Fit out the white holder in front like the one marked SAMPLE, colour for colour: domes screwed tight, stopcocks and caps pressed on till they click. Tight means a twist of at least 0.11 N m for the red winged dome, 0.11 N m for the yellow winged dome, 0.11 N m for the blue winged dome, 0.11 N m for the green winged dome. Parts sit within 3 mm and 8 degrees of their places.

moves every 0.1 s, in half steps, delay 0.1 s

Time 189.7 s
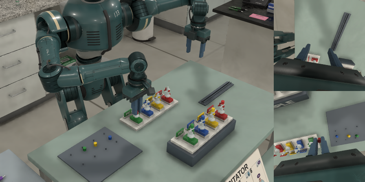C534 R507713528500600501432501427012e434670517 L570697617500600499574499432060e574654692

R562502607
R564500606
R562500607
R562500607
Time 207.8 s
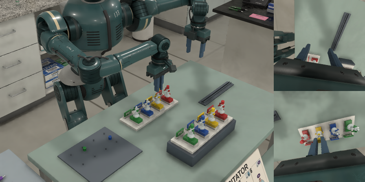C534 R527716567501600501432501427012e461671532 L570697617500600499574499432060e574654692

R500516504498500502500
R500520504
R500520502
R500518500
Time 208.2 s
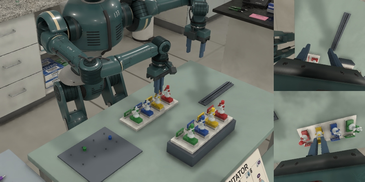C534 R527720568500600500432500427012e462672532 L570697617500600499574499432060e574654692

R500516498
R500514500
R500514500
R500514500
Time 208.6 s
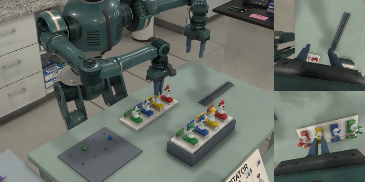C534 R527721568500600500432500427012e461673532 L570697617500600499574499432060e574654692

hold
hold
R500504500
R500494500
R500492500
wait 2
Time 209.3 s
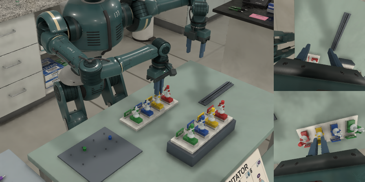C534 R527720568500600500432500427012e462672532 L570697617500600499574499432060e574654692

hold
R500502500
R500506500
R500508500
R500506498500500500514
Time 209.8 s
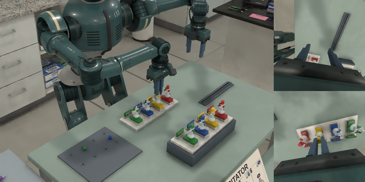C534 R527721568500600500432500427012e462673532 L570697617500600499574499432060e574654692

R500504498500500500512
R500502500
hold
hold
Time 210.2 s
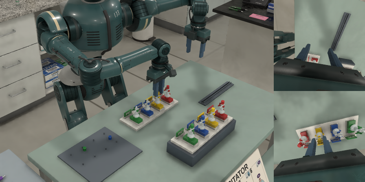C534 R527721568500600500432500427024e461673532 L570697617500600499574499432060e574654692

hold
R500488500
R498478498
R489474489
R477478474
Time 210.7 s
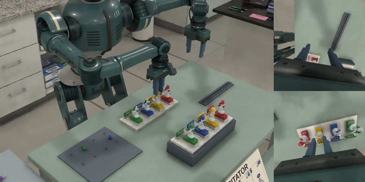C534 R526718567500600500432500427024e461671531 L570697617500600499574499432060e574654692

R455488450
R433496426
R419500413
R415500410
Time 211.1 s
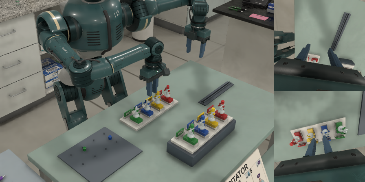C534 R515716555500600500432500427024e446671522 L570697617500600499574499432060e574654692

R415502410
R415502410
R415512408
R415524410
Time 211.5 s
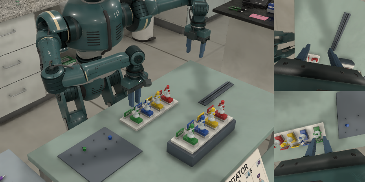C534 R499716539500600500432501427024e429671516 L570697617500600499574499432060e574654692

R419542413500500502500
R428554422
R448558443
R469552465
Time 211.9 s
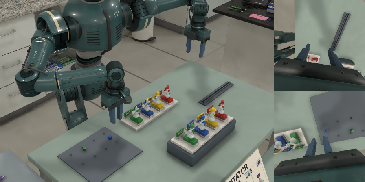C534 R480726519500600501432500427024e405675515 L570697617500600499574499432060e574654692

R487540485
R495526494
R500514500
hold
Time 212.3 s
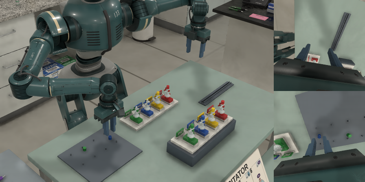C534 R477733516500600500432500427024e403677515 L570697617500600499574499432060e574654692

R502502500
hold
hold
hold
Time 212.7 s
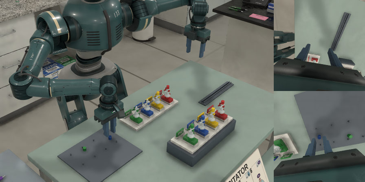C534 R477734516500600500432500427024e403677515 L570697617500600499574499432060e574654692

R500504500502500500500
R502510500
R502520500
R502526500500500500492
R500522500
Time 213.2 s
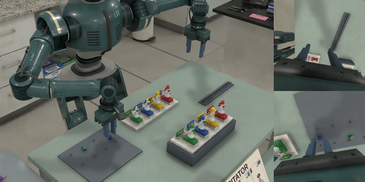C534 R478737516500600501432501427023e403679515 L570697617500600499574499432060e574654692

R500514500
hold
hold
R500500500500500498495
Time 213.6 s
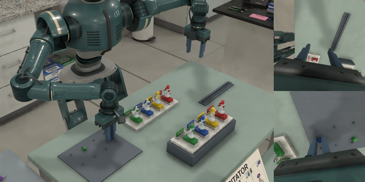C534 R478739516500600501432501427016e404680516 L570697617500600499574499432060e574654692

hold
hold
hold
R502484502500500500494
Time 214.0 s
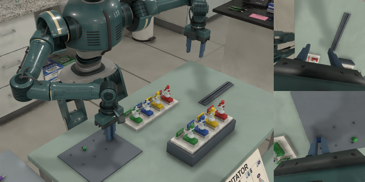C534 R478739516501600501432501427013e403680516 L570697617500600499574499432060e574654692

R509462509500500500494
R529424531500500500494
R549394554
R567394572
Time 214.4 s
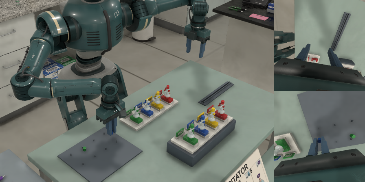C534 R480731519501600501432502427012e406677515 L570697617500600499574499432060e574654692

R578416585
R581454589
R583482589
R581498587
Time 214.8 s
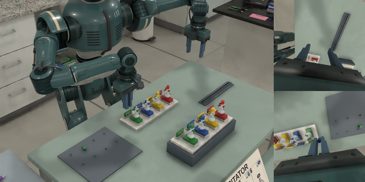C534 R499713538500600501432501427012e431671516 L570697617500600499574499432060e574654692

R576500581
R560502565
R543504546
R522508524
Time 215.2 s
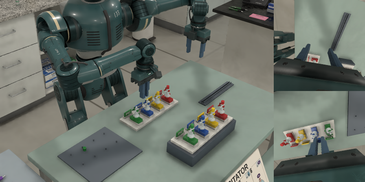C534 R513713553500600501432501427012e447670522 L570697617500600499574499432060e574654692

R507512507
R500512500
R500510500
R500506500
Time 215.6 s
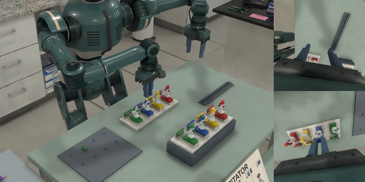C534 R515715555500600501432501427012e448672523 L570697617500600499574499432060e574654692

R500504500
hold
hold
hold
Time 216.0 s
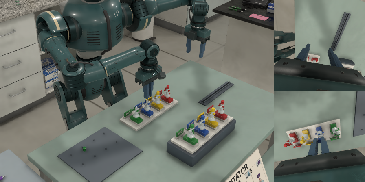C534 R515716555500600501432501427012e448672523 L570697617500600499574499432060e574654692

R500506500
R500512500
R498518500498500500500
R498518500
R500518500
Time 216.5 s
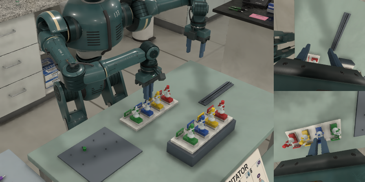C534 R515719555500600500432501427012e448673523 L570697617500600499574499432060e574654692

R502518500
R500514500
R500516500
hold
